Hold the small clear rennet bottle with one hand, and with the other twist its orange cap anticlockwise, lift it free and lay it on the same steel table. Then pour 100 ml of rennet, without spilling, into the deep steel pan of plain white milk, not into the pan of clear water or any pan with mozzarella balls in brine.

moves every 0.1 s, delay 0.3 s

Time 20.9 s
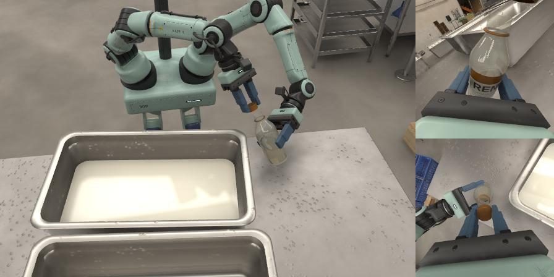C544 R530681469542585468426512434033e440644524 L544705453448525418437554556061e545645554

R502572503506493516500 L514483466511493518500
R505570498505494514500 L510476467511493518500
R507563495503495511500 L505468471511493519500
R506554495502496508500 L501462474511493518500
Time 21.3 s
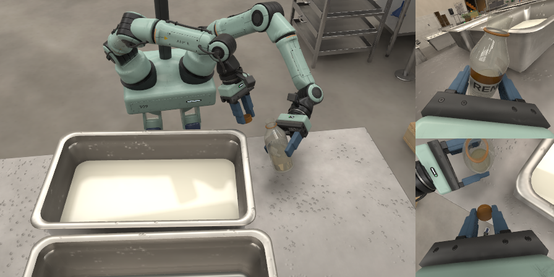C544 R528698473531592475430505429033e441647522 L549703444448524418428539557061e546650549

R505542496501497505500 L497459478510493517500
R502531498 L494460483509494515500
R501521499 L494466487507495512500
R500514500 L495475492505497509500
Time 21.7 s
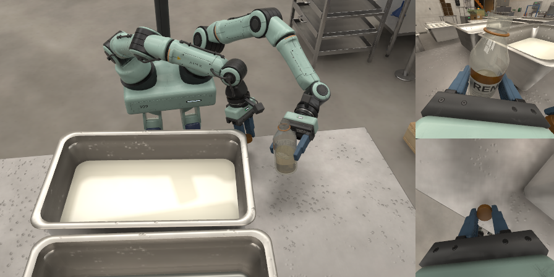C544 R529718471521596480434499425033e450658518 L551694435449525417418517555061e545653544

L498485496
hold
hold
R500500500500500500515
